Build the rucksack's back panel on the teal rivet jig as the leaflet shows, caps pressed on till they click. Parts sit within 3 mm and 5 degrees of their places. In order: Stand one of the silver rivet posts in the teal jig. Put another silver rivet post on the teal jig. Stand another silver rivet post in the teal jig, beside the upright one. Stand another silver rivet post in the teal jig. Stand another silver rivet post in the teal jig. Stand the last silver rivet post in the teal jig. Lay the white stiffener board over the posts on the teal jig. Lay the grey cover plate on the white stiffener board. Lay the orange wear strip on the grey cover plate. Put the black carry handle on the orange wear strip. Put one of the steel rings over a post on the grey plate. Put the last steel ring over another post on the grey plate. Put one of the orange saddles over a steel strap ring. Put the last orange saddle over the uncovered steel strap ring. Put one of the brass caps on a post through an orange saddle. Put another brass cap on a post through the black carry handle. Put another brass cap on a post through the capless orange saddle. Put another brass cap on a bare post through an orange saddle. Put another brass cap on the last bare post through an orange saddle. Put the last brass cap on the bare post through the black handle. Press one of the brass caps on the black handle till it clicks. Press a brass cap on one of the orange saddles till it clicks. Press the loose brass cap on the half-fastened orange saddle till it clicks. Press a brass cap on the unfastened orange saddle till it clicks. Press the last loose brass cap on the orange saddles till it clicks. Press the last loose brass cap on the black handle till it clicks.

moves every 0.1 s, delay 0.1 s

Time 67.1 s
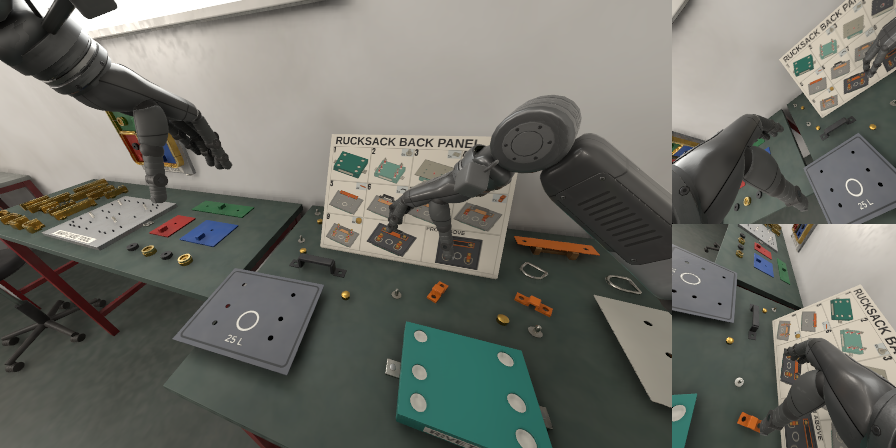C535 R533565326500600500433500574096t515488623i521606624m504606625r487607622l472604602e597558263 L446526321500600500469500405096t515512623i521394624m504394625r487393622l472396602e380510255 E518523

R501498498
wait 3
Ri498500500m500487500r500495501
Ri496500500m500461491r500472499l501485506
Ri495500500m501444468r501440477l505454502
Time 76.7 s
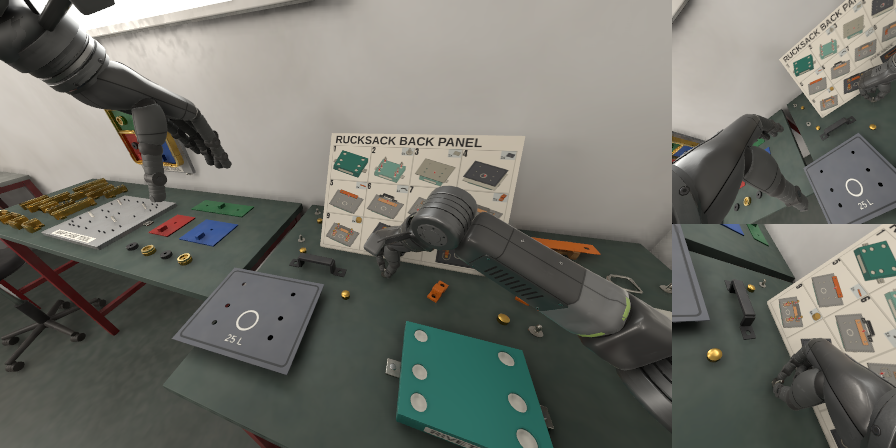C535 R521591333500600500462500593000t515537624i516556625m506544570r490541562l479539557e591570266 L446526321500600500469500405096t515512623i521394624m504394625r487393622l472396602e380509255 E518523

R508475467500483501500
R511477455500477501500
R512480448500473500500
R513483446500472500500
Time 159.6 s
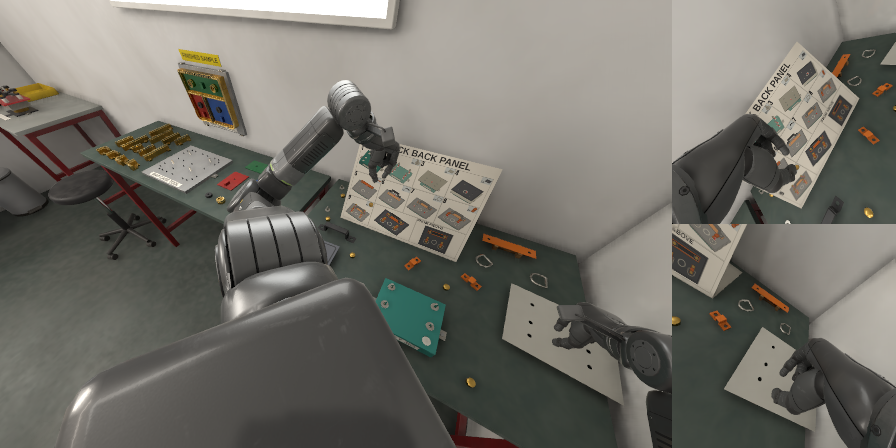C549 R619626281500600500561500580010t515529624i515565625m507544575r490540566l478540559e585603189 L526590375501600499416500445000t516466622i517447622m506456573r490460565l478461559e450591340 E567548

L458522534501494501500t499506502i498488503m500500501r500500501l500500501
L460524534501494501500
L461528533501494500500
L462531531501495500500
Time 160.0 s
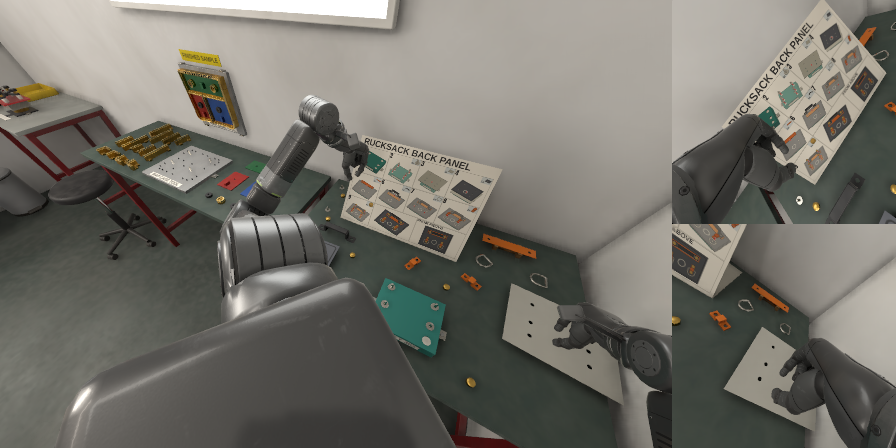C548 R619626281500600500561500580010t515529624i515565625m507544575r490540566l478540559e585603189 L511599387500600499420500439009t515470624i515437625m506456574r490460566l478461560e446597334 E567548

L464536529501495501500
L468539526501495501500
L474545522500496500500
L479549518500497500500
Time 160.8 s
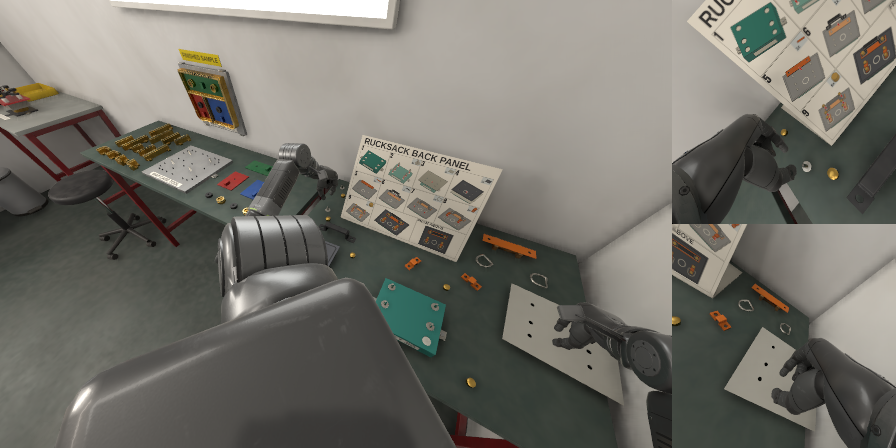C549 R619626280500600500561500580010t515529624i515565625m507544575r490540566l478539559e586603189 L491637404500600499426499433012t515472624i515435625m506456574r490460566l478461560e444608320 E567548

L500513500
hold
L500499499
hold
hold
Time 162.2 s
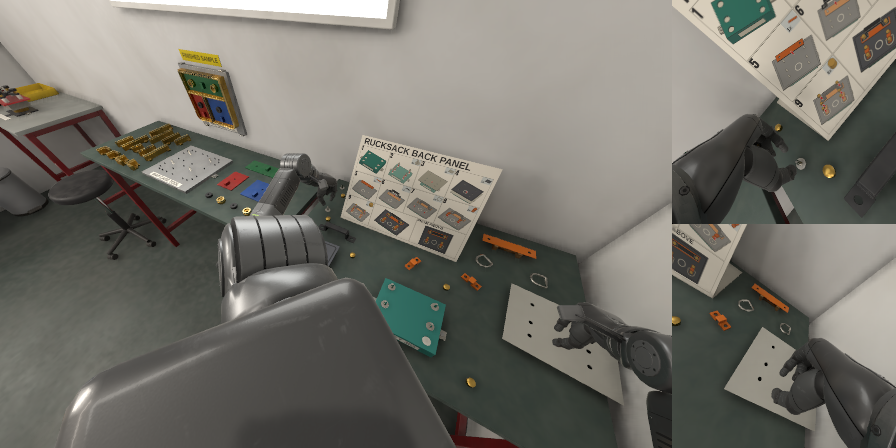C549 R619626281500600500561500580010t515529624i515565625m507544575r490540566l478540559e586603189 L491640404500600500427500432012t515472624i515435625m506456574r490460566l478461560e444609319 E567548

L499513497
L499516498
L500514499
L501510499
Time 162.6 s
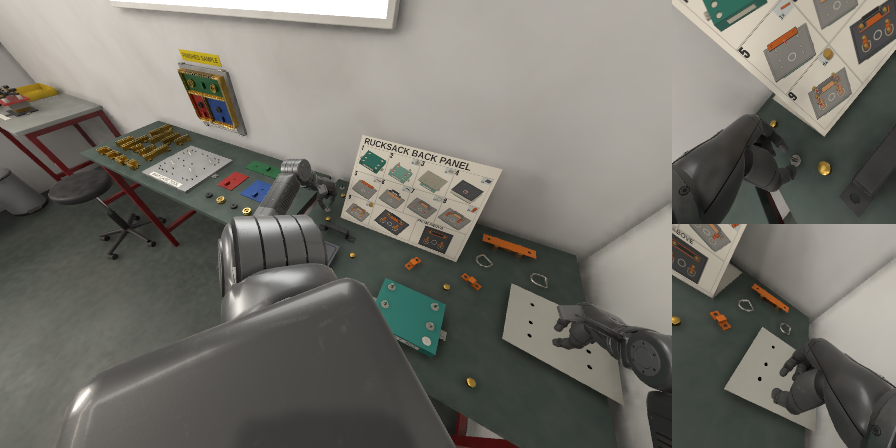C549 R619626281500600500561500580010t515529624i515565625m507544575r490540566l478540559e586603189 L491646403500600500427500432012t515472624i515435625m506456574r490460566l478461560e445610317 E567548

L501506499
hold
hold
hold
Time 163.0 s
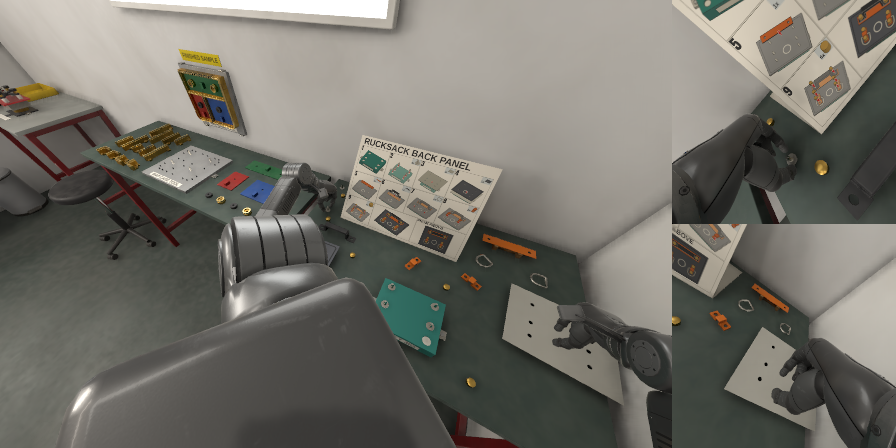C549 R619626281500600500561500580010t515529624i515565625m507544575r490540566l478539559e586603189 L491648403500600500427500432012t515472624i515435625m506456574r490460566l478461560e445611317 E567548

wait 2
Lt500494500i500504500
hold
Li500504500
Lt500496500i500504500
Lt500496500i500504500
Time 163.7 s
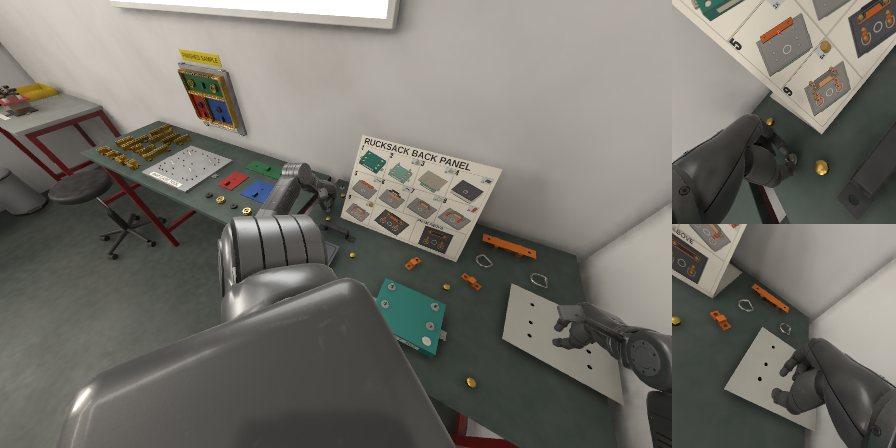C549 R619626281500600500561500580010t515529624i515565625m507544575r490540566l478539559e586603189 L491648403500600500427500432003t515466624i516440625m506456574r490460566l478461560e445611317 E567548

L500499499t500496500i500504500
Lt500496500i500505500
Lt500496500
Lt500497499i500503499l501500499
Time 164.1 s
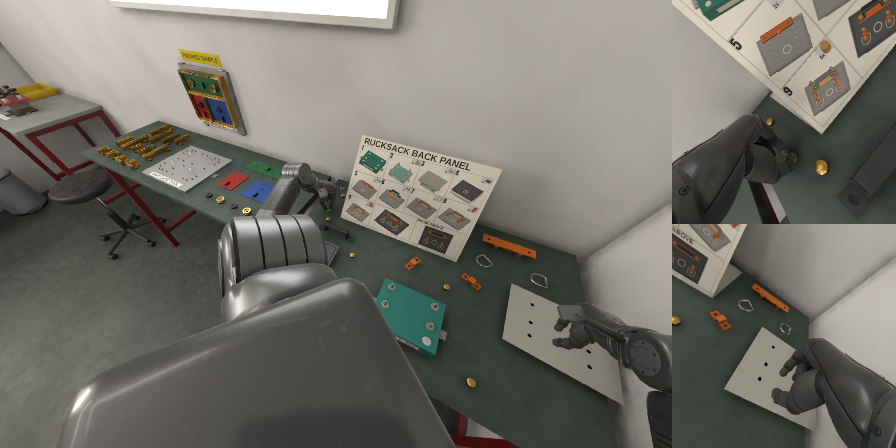C548 R619626281500600500561500580010t515529624i515565625m507544575r490540566l478539559e585603189 L491648403500600500427500432000t515463625i516443626m506456574r490460566l478461560e445611317 E567548

Lm500500498r500500498l501500498
Lm500500497r500500497l501500497
Lm500500497
hold
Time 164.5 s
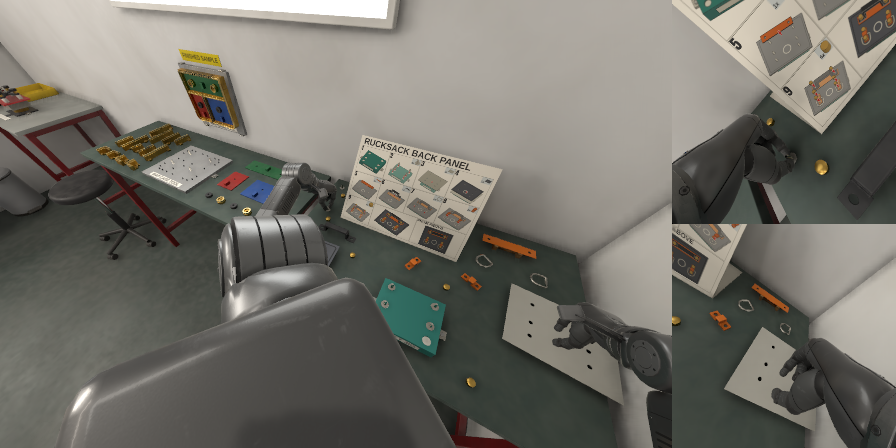C549 R619626281500600500561500580010t515529624i515565625m507544575r490540566l478539559e586603189 L491648403500600500427500432000t515463624i516443626m506456571r490460563l479461557e445611317 E567548

hold
L500495499
L501489498
L502479495500502500500
L504472489500506500500m500500499r500499499l500499499
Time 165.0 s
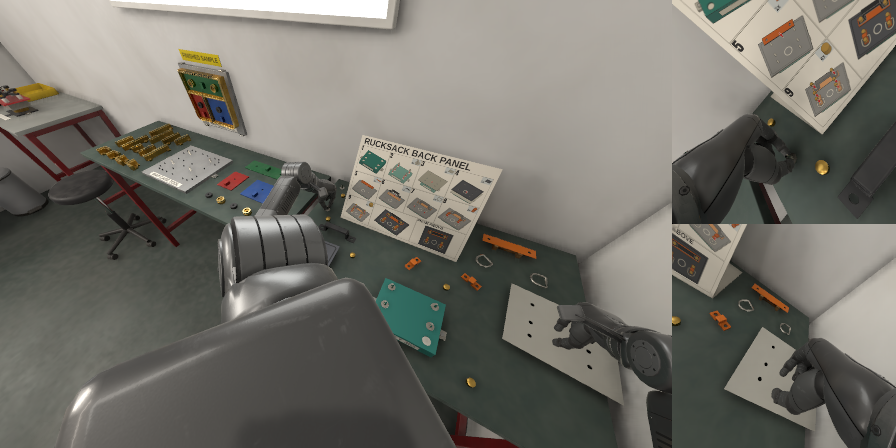C549 R619626281500600500561500580010t515529624i515565625m507544575r490540566l478540559e585603189 L491645403500600500426500432000t515463624i516443626m506456571r490460563l479461557e445610317 E567548

L508468476500514500500
L513470462500521500500
L517476453500526500500
L518483449500528500500
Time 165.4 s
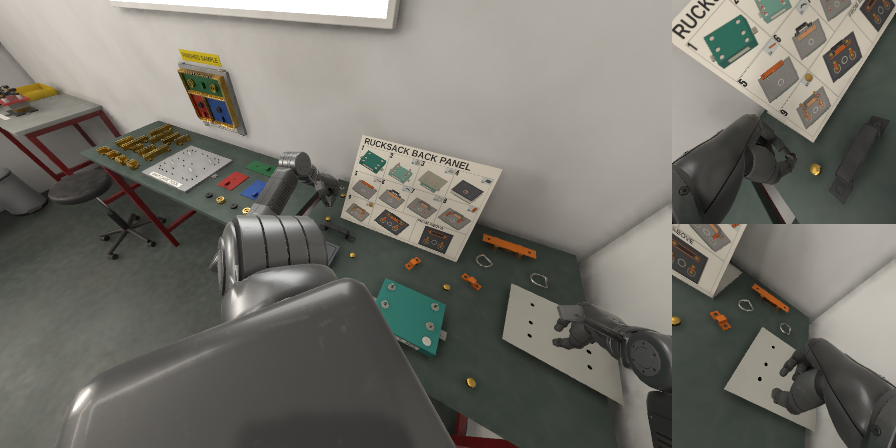C549 R619626280500600500561500580010t515529624i515565625m507544575r490540566l478540559e586603189 L495634392500600500414500449000t515463624i516443626m506456570r490459562l479460556e440608316 E567548

L518488448499529500500
L519491447499530500500
L519494448499530500500
L519495447499530500500
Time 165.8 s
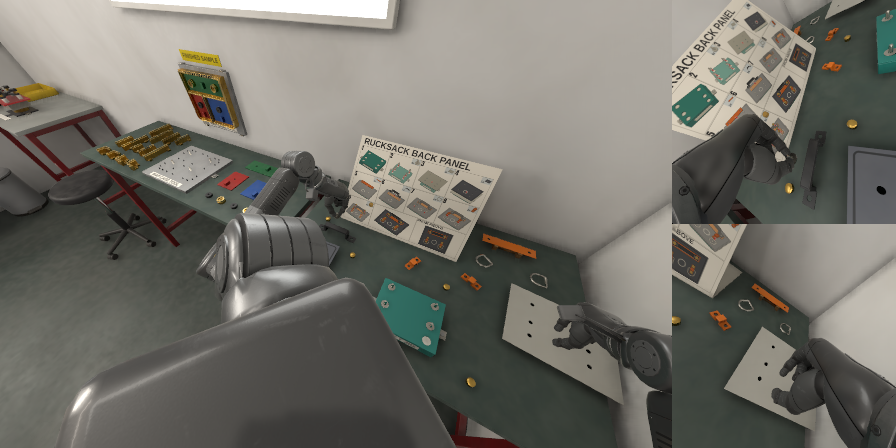C548 R619626281500600500561500580010t515529624i515565625m507544575r490540566l478540559e586603189 L502629372500600501401500487000t515463624i516443626m506456570r490459562l479460556e436607313 E567548

L519496447499530500500
L518497447499529500500
L519498447499529499500
L519499447499529499500
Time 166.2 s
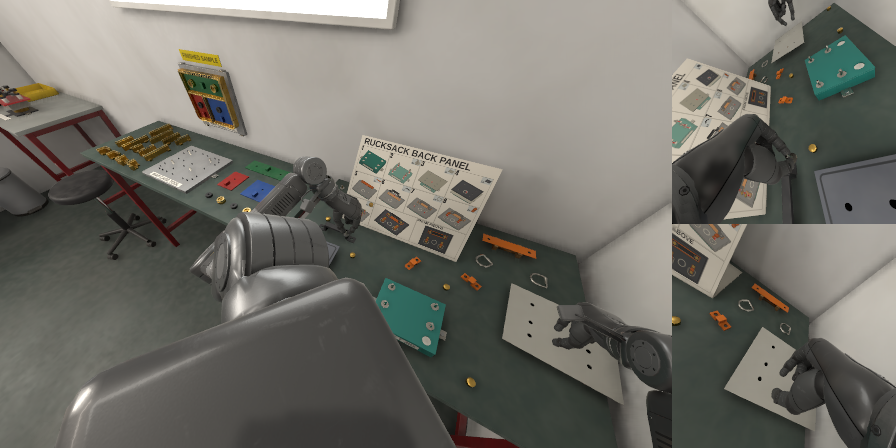C548 R619626281500600500561500580010t515529624i515565625m507544575r490540566l478539559e585603189 L509628351499600501404499527000t515463624i516443626m506456570r490459562l479460556e434606312 E567548

L519499447499530500500
L519499448500530500500
L519500448499529500500
L519501447499529500500
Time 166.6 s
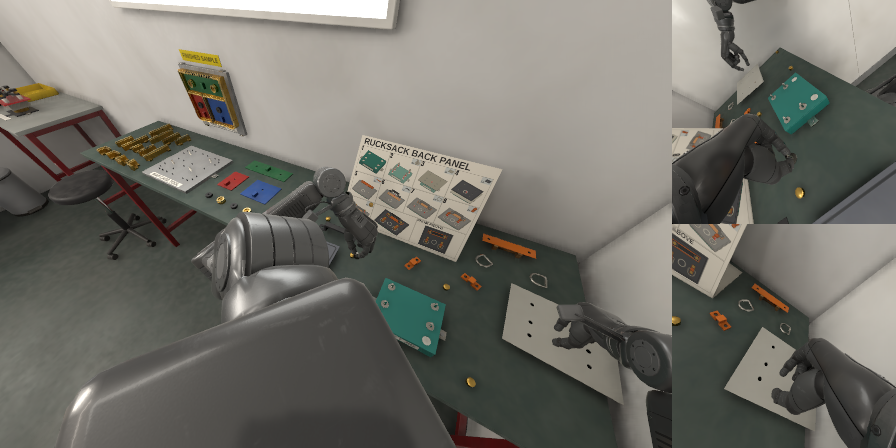C548 R619626281500600500561500580010t515529624i515565625m507544575r490540566l478540559e585603189 L516628330500600501423499564000t515463624i516443626m506456570r490459562l479460556e437605317 E567548

L519502447499529500500
L519502449500529499500e525503519
L518504450500528499500e531507518
L517507453499526500500e534509515
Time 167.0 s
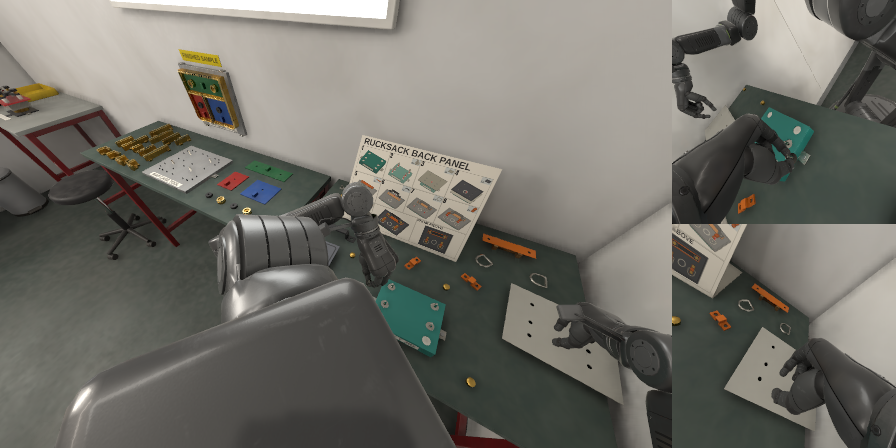C548 R619626281500600500561500580010t515529624i515565625m507544575r490540566l478539559e585603189 L523630310500600501454499589000t515463624i516443626m506456570r490459562l479460556e446606325 E567548

L513510464499519500500e527509508
L509510476499513500500
L504507488
L501502496500502499500
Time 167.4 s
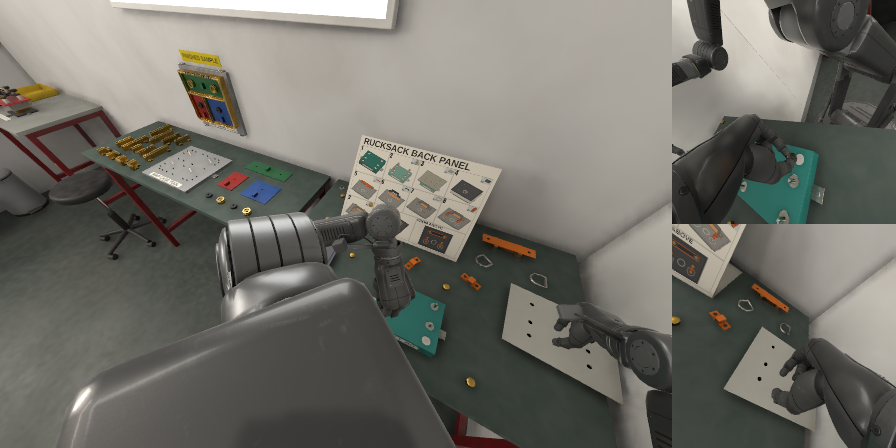C548 R619626281500600500561500580010t515529624i515565625m507544575r490540566l478539559e585603189 L527633297499600500477500597000t515463624i516443626m506456570r490459562l479460556e454609327 E567548

hold
hold
hold
hold
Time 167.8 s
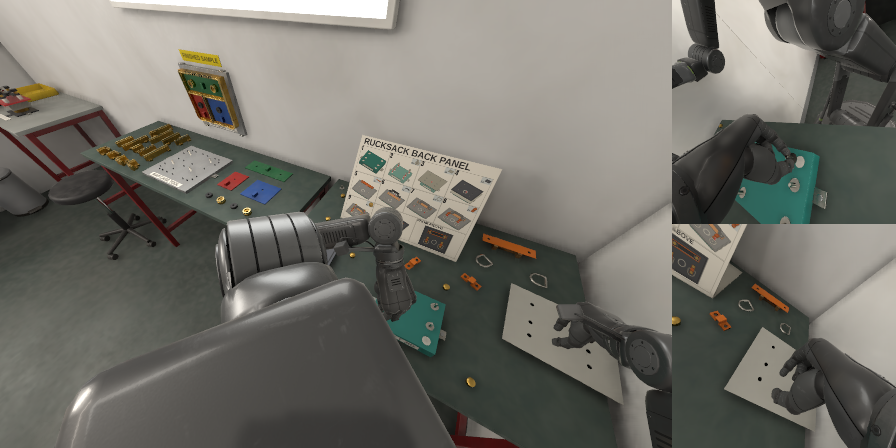C548 R619626281500600500561500580010t515529624i515565625m507544575r490540566l478539559e585603189 L528634297500600500478500598000t515463624i516443626m506456570r490459562l479460556e454609327 E567548

hold
L500505500497500499500t501498499
L500510500494500498500
L499512500
L500510500
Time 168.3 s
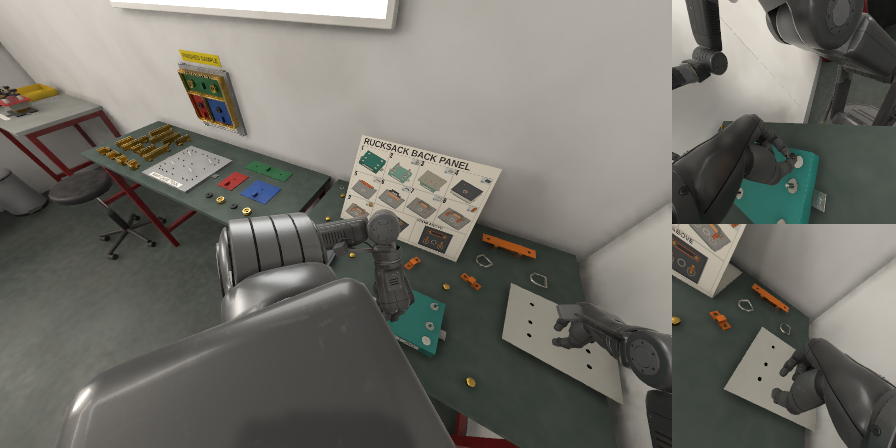C548 R619626281500600500561500580010t515529624i515565625m507544575r490540566l478539559e585603189 L528637297502600495478505597000t515463624i516443625m506456570r490459562l479460556e452609325 E567548

L500509499
L500507499
L500505499
L500503499
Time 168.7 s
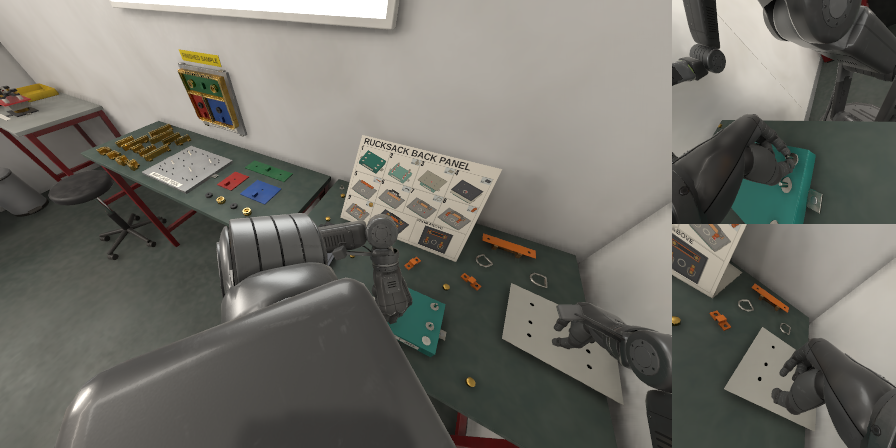C548 R619626281500600500561500580010t515529624i515565625m507544575r490540566l478540559e585603189 L527640297502600495478505597000t515463624i516443625m506456570r490459562l479460556e451609324 E567548

hold
L500500499
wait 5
L500500499
hold
hold
hold
Lt500499500i500501500
Lt500499500i500500501
Lt500501500i500499500
Lt500502500i500498499
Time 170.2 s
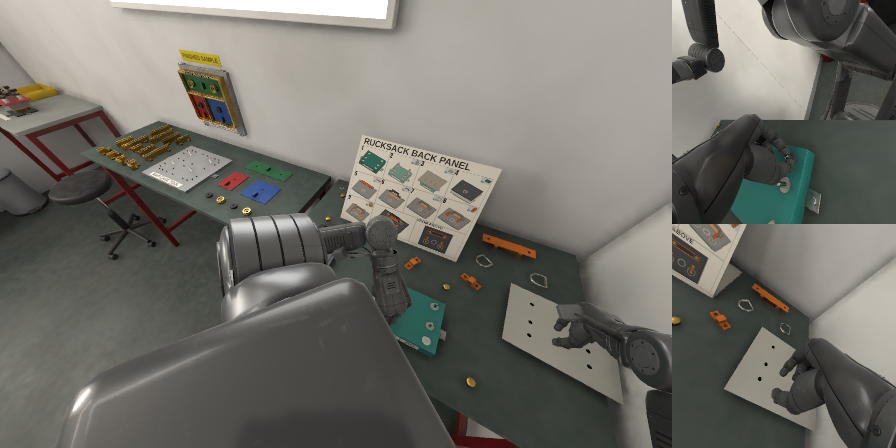C548 R619626281500600500561500580010t515529624i515565625m507544575r490540566l478540559e585603189 L527641297502600495478505597000t515463624i516443626m506456570r490459562l479460556e451610324 E567548

Lt500503500i500497499
Lt500504500i499497500
Lt500509500i499493500m500500502r500500502l500500501
Lt500511501l500501502
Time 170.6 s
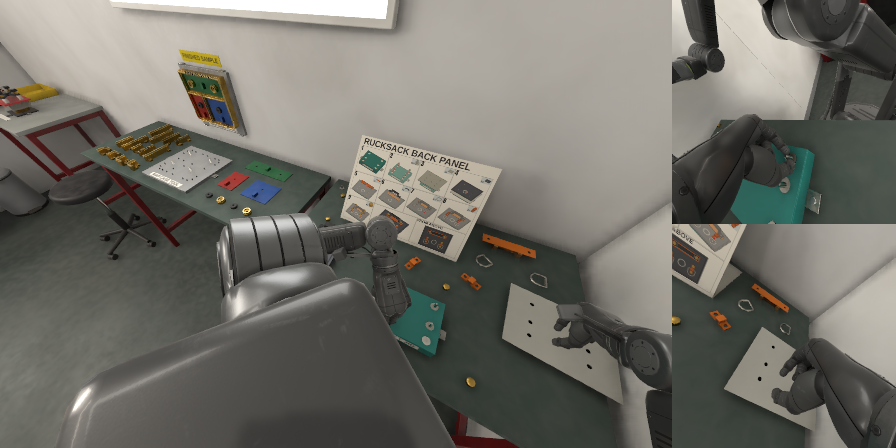C548 R619626281500600500561500580010t515529624i515565625m507544575r490540566l478540559e585603190 L527641297502600495478505597003t515465623i515439625m506456570r490459562l479460556e451610324 E567548

Lt500512501m500501503r500500502l500501503
Lt500510501m500500502r500500502
L500498500m500500502
L500493500
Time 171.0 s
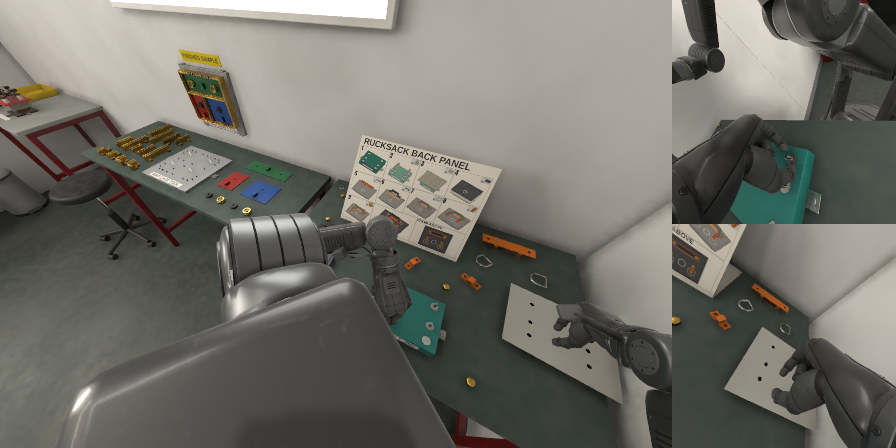C548 R619626281500600500561500580010t515529624i515565625m507544575r490540566l478539559e585603190 L527641297502600495478505597015t515475624i515435625m506456574r490459565l478461559e451609324 E567548

L499487506500498499500t500502501r500500501
L496483516500494498500t500496500
L492482530500488497500t500494500e481491497
L489484544500482497500l500500501e474491491
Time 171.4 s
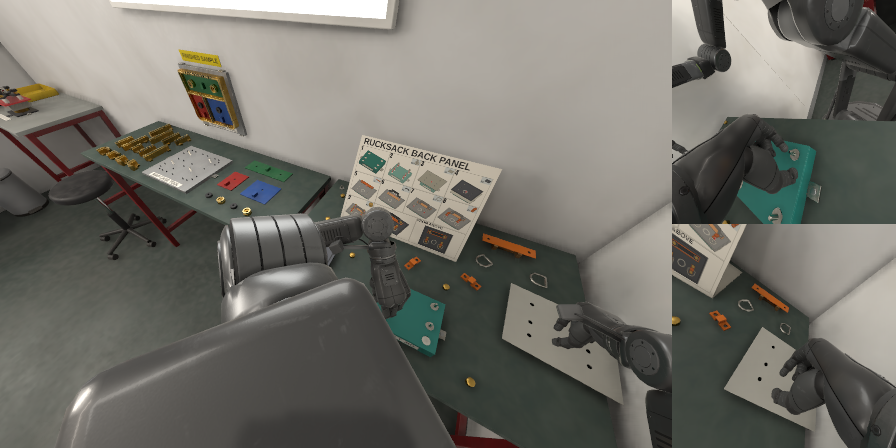C548 R619626281500600500561500580010t515529624i515565625m507544575r490540566l478539559e585603189 L526635304505600495470506595014t515474624i515434625m506456574r490459566l478461559e446607324 E567548

L487486552500478496500e474492487
L486488556501476496500e477494486
L486490556502476496500
L486492556502476496500
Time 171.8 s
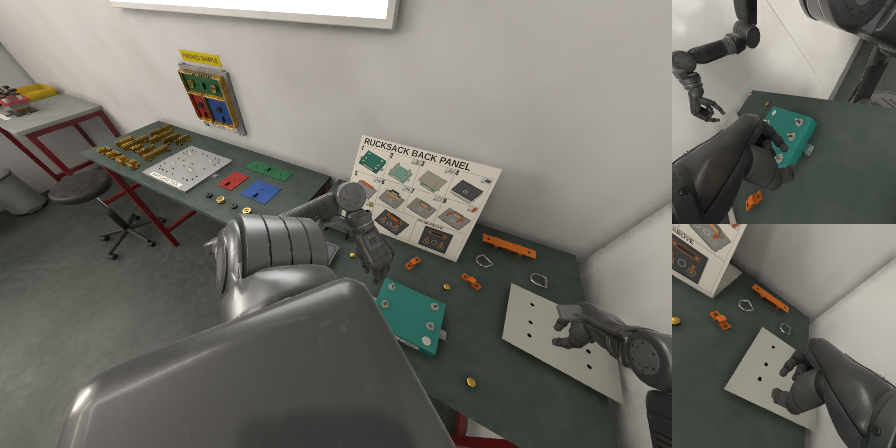C548 R619626281500600500561500580010t515529624i515565625m507544575r490540566l478539559e585603189 L521630326512599498442508581012t515472624i515434625m506456574r490459566l478461560e438604319 E567548

L485493556503476496500
L484494555503476497500
L483495555504475497500
L483496554504475497500
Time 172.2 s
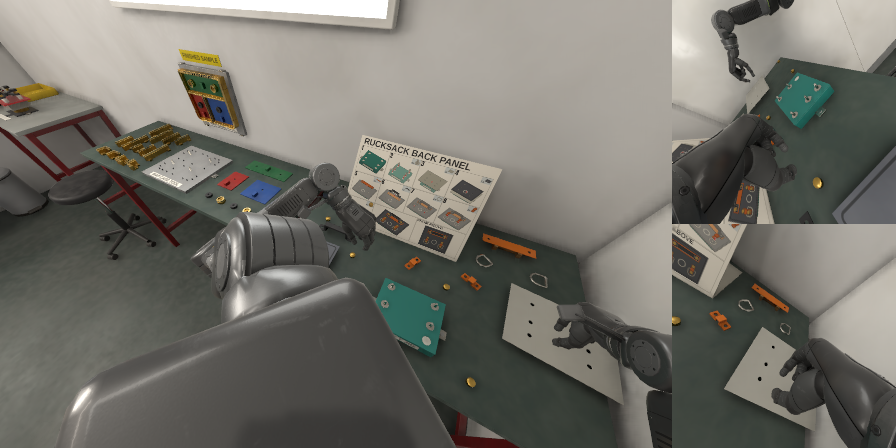C548 R619626281500600500561500580010t515529624i515565625m507544575r490540566l478540559e585603189 L515628349516598506419510558012t515472624i515434625m506456574r490459566l478461560e434604315 E567548

L481497554505476498500
L480498553505476499500
L478500553505475500500
L476502552506475500500
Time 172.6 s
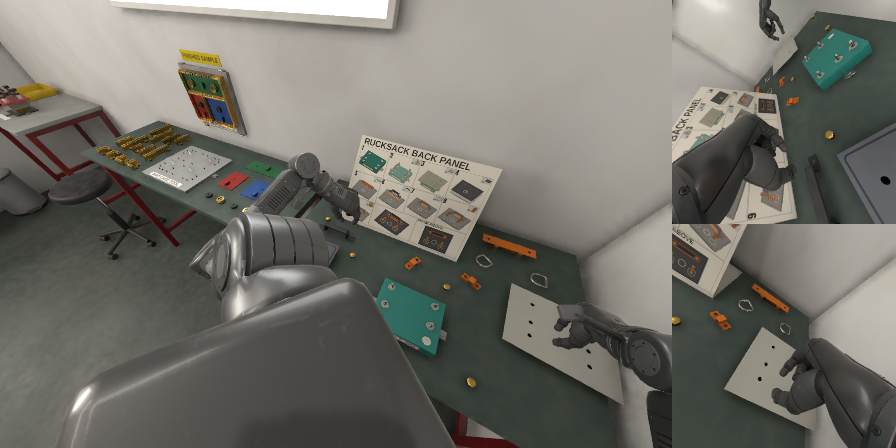C548 R619626281500600500561500580010t515529624i515565625m507544575r490540566l478539559e586603189 L506627371514597517404509528012t515472624i515434625m506456574r490459566l478461560e434605314 E567548

L475504551506476502500
L475505550506475503500
L479507551505474504500
L485508554504474504500
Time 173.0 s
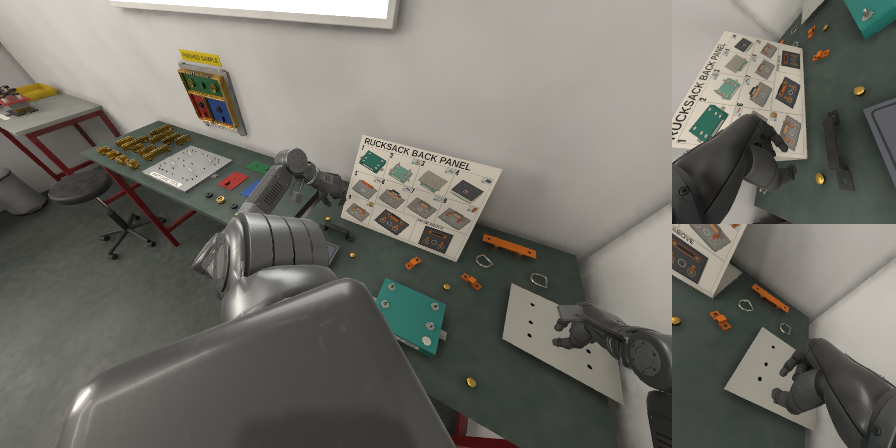C548 R619625281500600500561500580010t515529624i515565625m507544575r490540566l478539559e586603189 L496630392504596527400505494012t515472624i515434625m506456574r490459566l478461560e436605316 E567548

L496508556503474504500
L508507557502474504500
L519506557501474503500
L526505555500476502500
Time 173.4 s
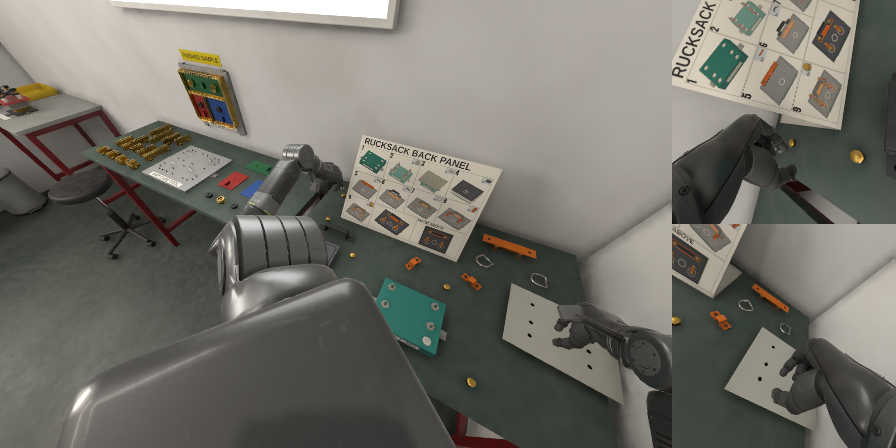C549 R619625281500600500561500580010t515529624i515565625m507544575r490540566l478539559e586603189 L495633412491596528407502463012t515472624i515434625m506456574r490459566l478461560e441603324 E567548

L528506552500478501500
L527510549500480500500
L521514540500483500500
L512516526501489500500
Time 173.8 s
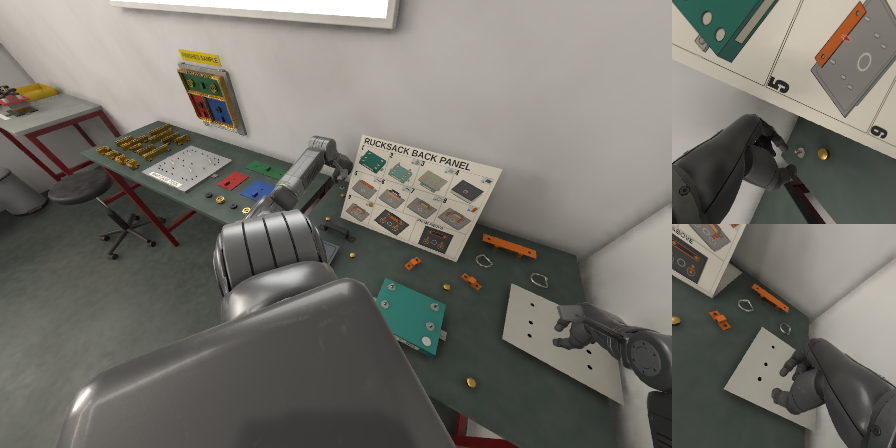C549 R619626280500600500561500580010t515529624i515565625m507544575r490540566l478539559e585603189 L505638434482596521424500436012t515472624i515434625m506456574r490459566l478461560e461597341 E567548

L505512513
L502506504501499500500
hold
hold
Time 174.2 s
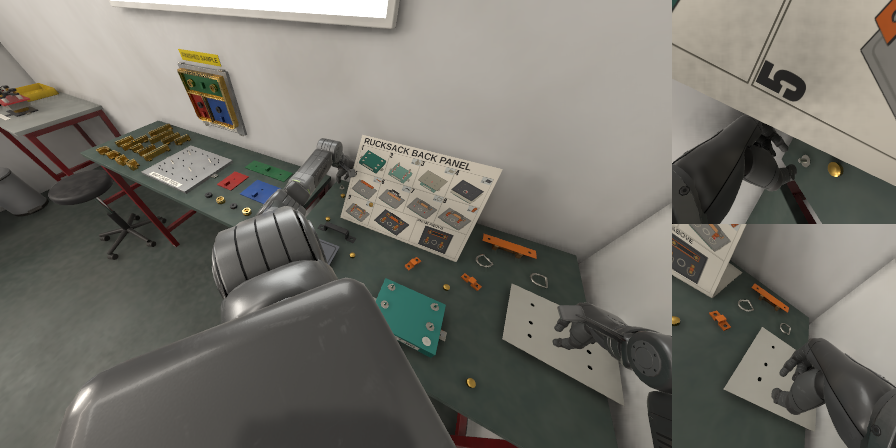C549 R619626280500600500561500580010t515529624i515565625m507544575r490540566l478539559e585603189 L506641438481596521426500432012t515472624i515434625m506456574r490459566l478461560e465596342 E567548

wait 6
L499498498
hold
hold
hold
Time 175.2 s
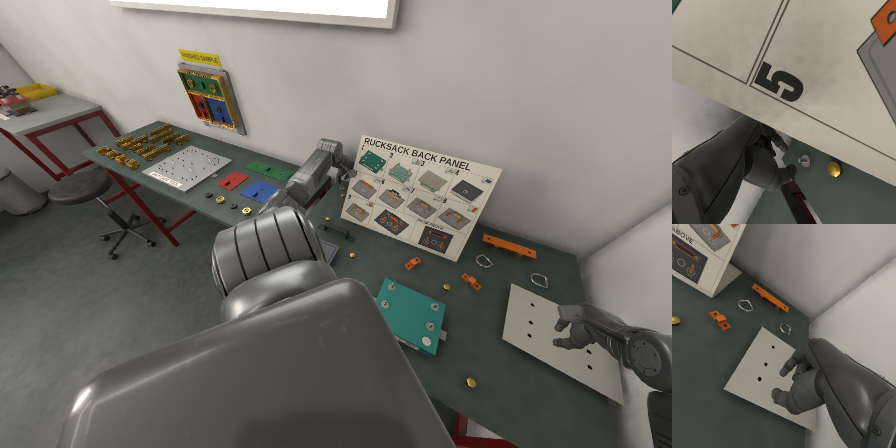C549 R619626280500600500561500580010t515529624i515565625m507544575r490540566l478539559e585603189 L506641438481596521426500432012t515472624i515434625m506456574r490459566l478461560e465596342 E567548

L498503496
L497508494501500501500
L498512494
L500511497
L500509499
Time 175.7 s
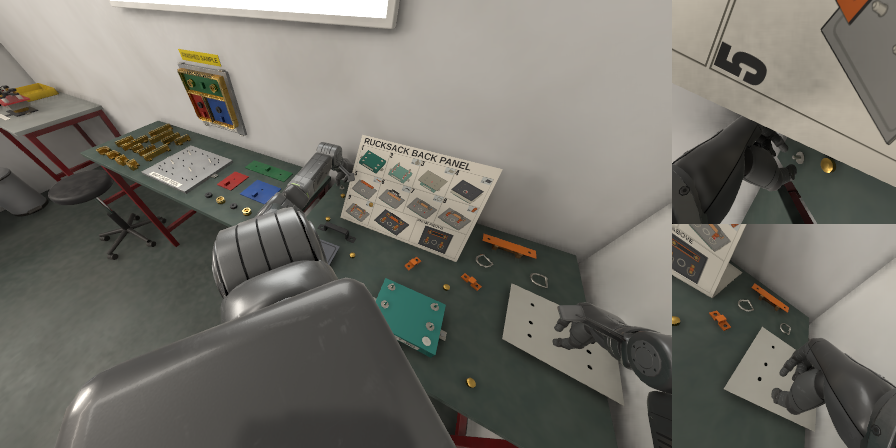C549 R619626280500600500561500580010t515529624i515565625m507544575r490540566l478540559e585603189 L506645437480596522426500432012t515472624i515434625m506456574r490459566l478461560e464598341 E567548

L500506499
hold
hold
hold
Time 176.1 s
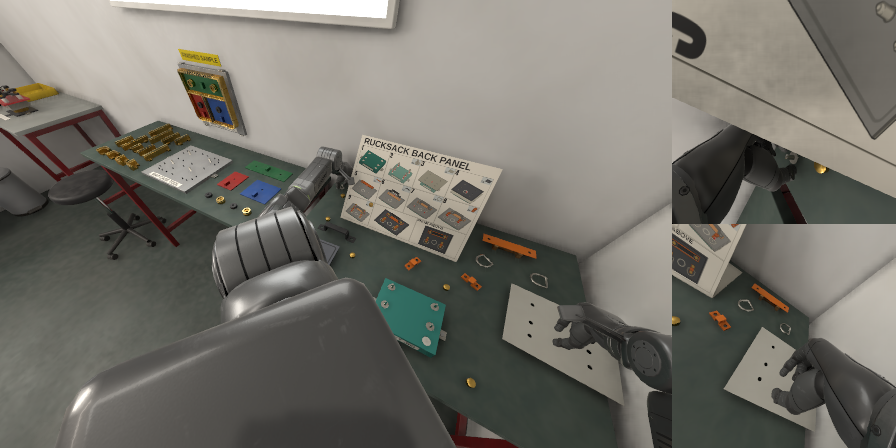C549 R619626280500600500561500580010t515529624i515565625m507544575r490540566l478540559e585603189 L506648437480596522426500432012t515472624i515434625m506456574r490459566l478461560e465599340 E567548

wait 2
L500489499
L500480499
L500478499
L499485498
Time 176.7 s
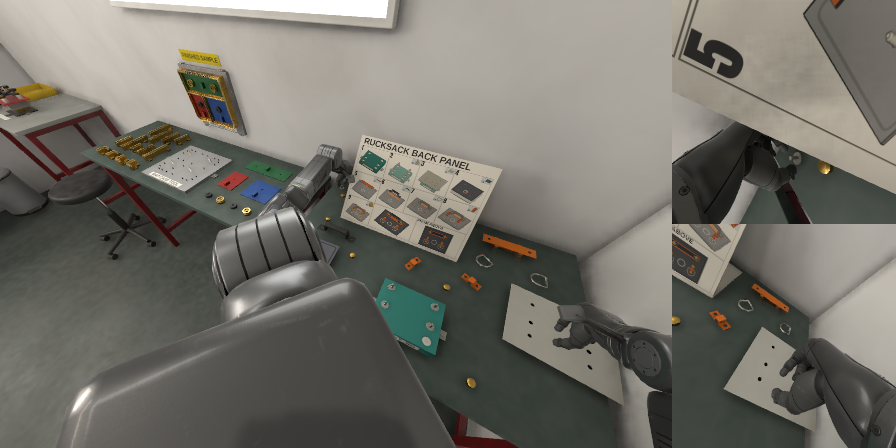C549 R619626280500600500561500580010t515529624i515565625m507544575r490540566l478539559e585603189 L506643437480595522426500432012t515472624i515434625m506456574r490459566l478461560e464597341 E567548

L499492498
hold
hold
hold
hold
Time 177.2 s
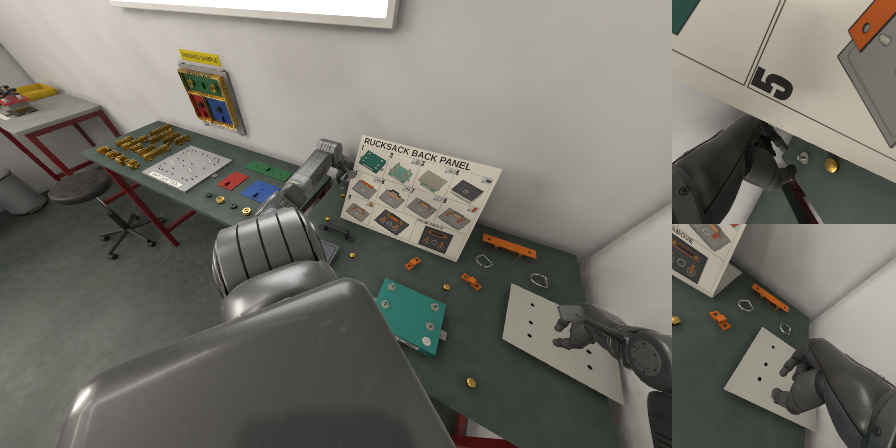C549 R619626280500600500561500580010t515529624i515565625m507544575r490540566l478539559e585603189 L506641437480596522426500432012t515472624i515434625m506456574r490459566l478461560e463597341 E567548

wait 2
L501504499
L501510499
L501514499499500500500
L500513499
L500508499
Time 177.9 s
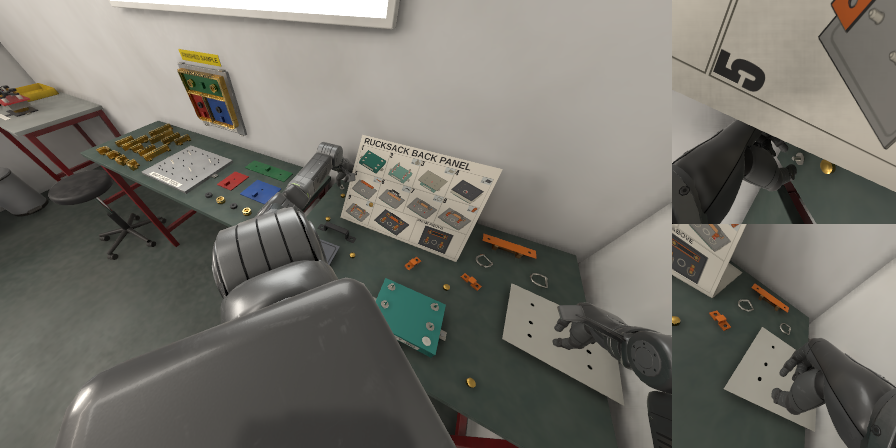C549 R619626280500600500561500580010t515529624i515565625m507544575r490540566l478539559e585603189 L506645437480596521426499432012t515472624i515434625m506456574r490459566l478461560e465598341 E567548

L499505498
hold
hold
hold
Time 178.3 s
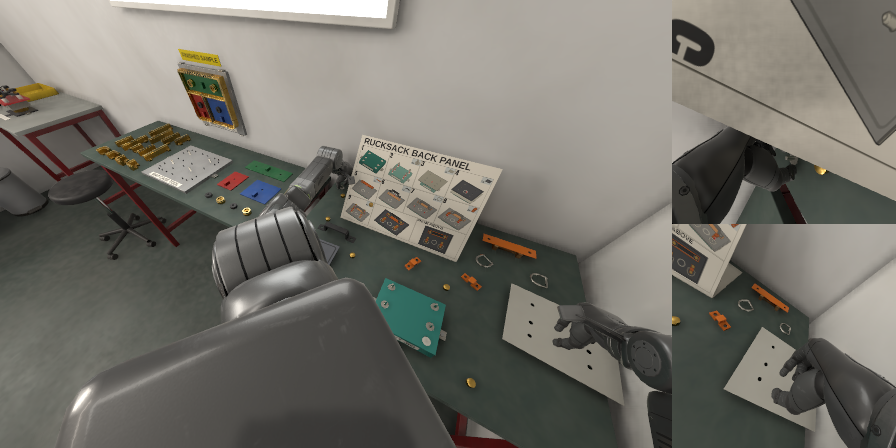C549 R619626280500600500561500580010t515529624i515565625m507544575r490540566l478540559e585603189 L506648437480596521426499432012t515472624i515434625m506456574r490459566l478461560e465598341 E567548

L500499499
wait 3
Lt500496500i500504500
hold
Lt500496500i500504500
Lt500495500i501505500
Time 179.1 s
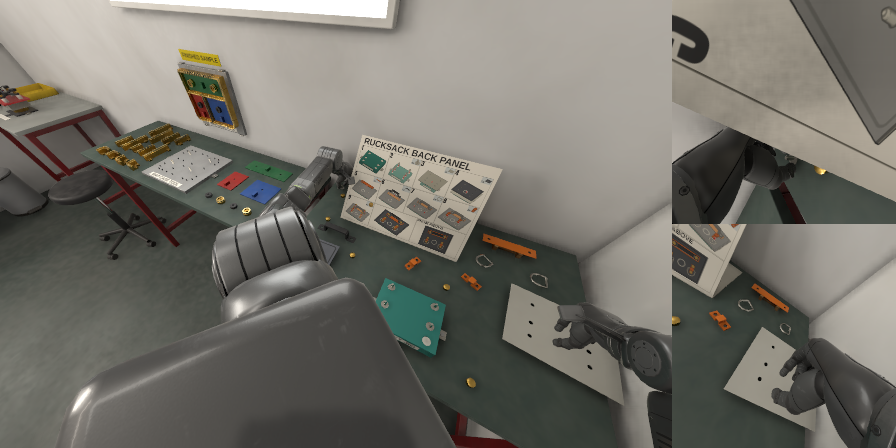C549 R619626280500600500561500580010t515529624i515565625m507544575r490540566l478539559e585603189 L506648437480596521426499432006t515468624i515438625m506456574r490459566l478461560e465598341 E567548

L500498499
Lt500495500i501505500
Lt500495500i500504500
Lt500495500i500505500
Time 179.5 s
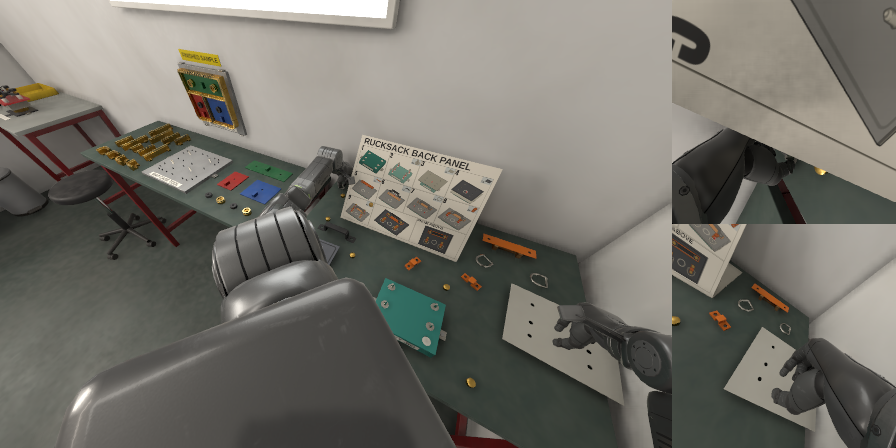C549 R619626280500600500561500580010t515529624i515565625m507544575r490540566l478540559e585603189 L506648437480596521426499432000t515463625i516443626m506456574r490459566l478461560e465598341 E567548

Lt500498499i500502499
Lt500497498i500503498m500500498r500500498l501500498
Lm500500497r500500497
Lt501495499i501505499m500500497l501500497
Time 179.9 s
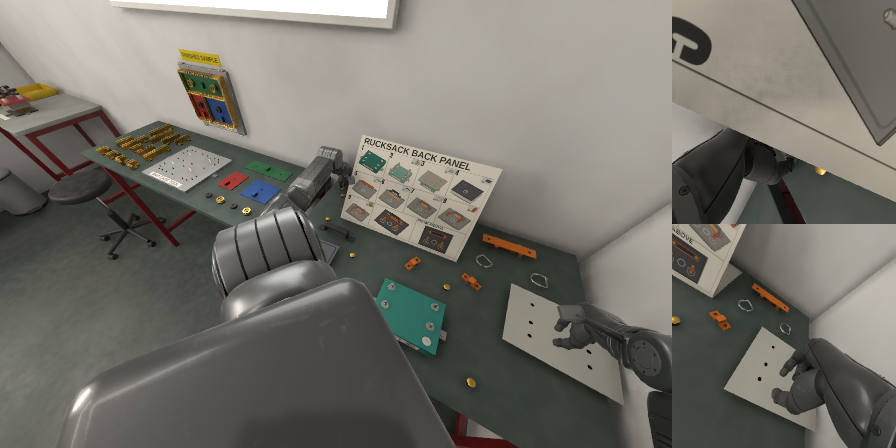C549 R619626280500600500561500580010t515529624i515565625m507544575r490540566l478539559e585603189 L506648437480596521426499432000t515463624i516443625m506456573r490459564l479461558e465598341 E567548

Lm500500498r500500498
hold
hold
L500495498
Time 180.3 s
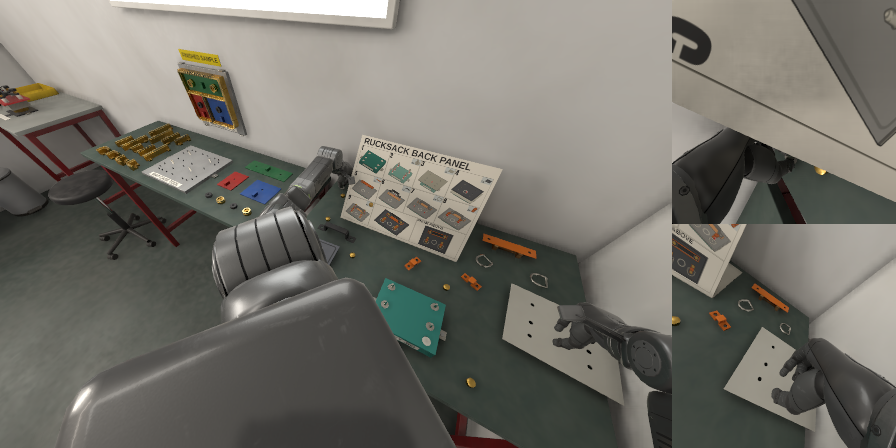C549 R619626280500600500561500580010t515529624i515565625m507544575r490540566l478539559e585603189 L506648437480596521426499432000t515462625i516444626m506456571r490460563l479461557e465598341 E567548

L499489497
L497480492501501499500e490502495
L493472483502502498500e481505490
L485469470502506497500e467509480
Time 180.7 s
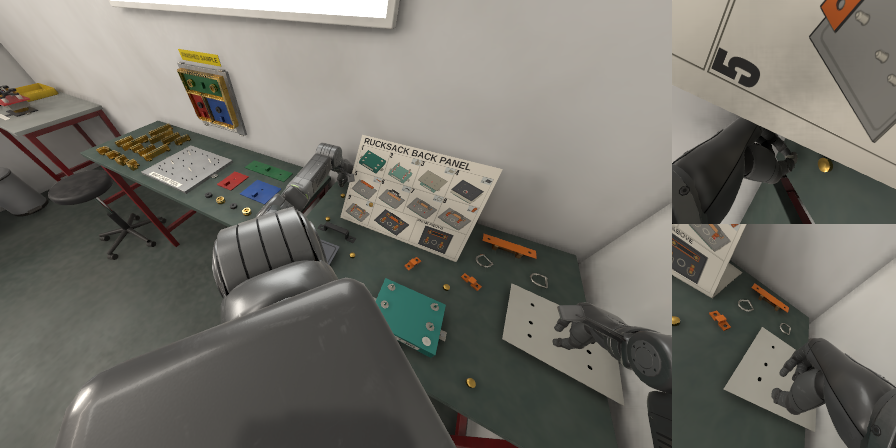C549 R619626280500600500561500580010t515529624i515565625m507544575r490540566l478540559e585603189 L505641434481596522425501433000t515462625i516444626m506456571r490460563l479461557e461599339 E567548

L477469459503510496500
L473474451503514495500
L475480446502517495500
L484486443500520496500
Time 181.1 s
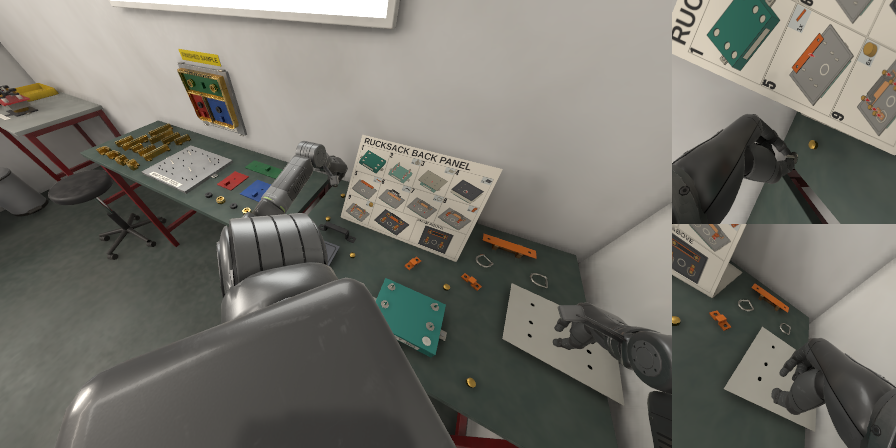C549 R619625280500600500561500580010t515529624i515565625m507544575r490540566l478539559e586603189 L496631416492595529415509447000t515462625i516444626m506456571r490460563l479461557e444604325 E567548

L494490441499523497500
L506493441497524498500
L515496442496524499500
L523498444496525501500
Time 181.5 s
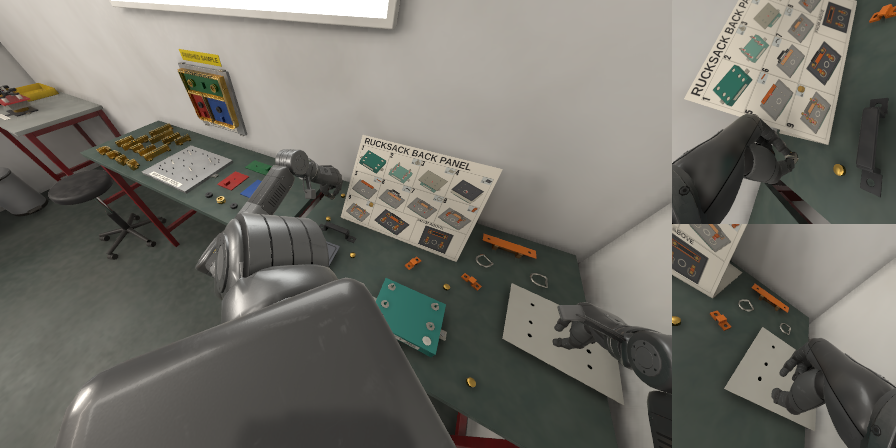C548 R619625281500600500561500580010t515529624i515565625m507544575r490540566l478539559e586603189 L496628396502596528405510472000t515462625i516444626m506456571r490460563l479461557e436606315 E567548

L528500446496525502500
L532501448496525502500
L534501449496524503500
L536501450497524503500
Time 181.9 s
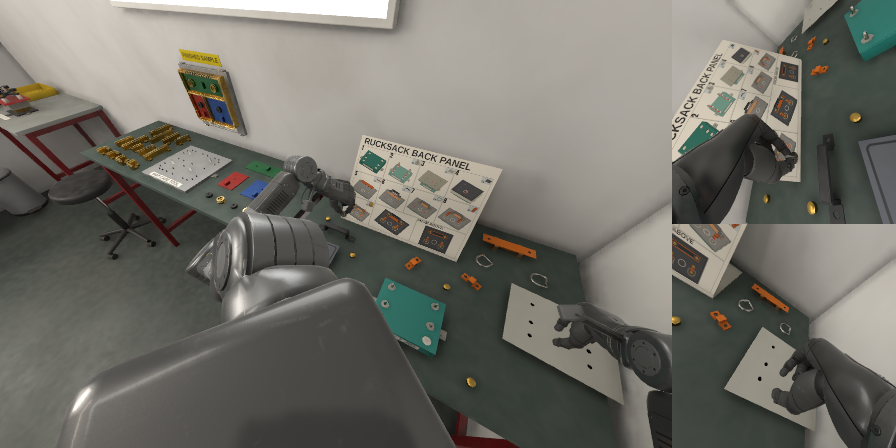C548 R619625281500600500561500580010t515529624i515565625m507544575r490540566l478539559e586603189 L509628372508597521401507509000t515462625i516444626m506456571r490460563l479461557e433605312 E567548

L537501450497525503500
L536501451498525503500
L536501451499525503500
L536501451500525503500e517498521
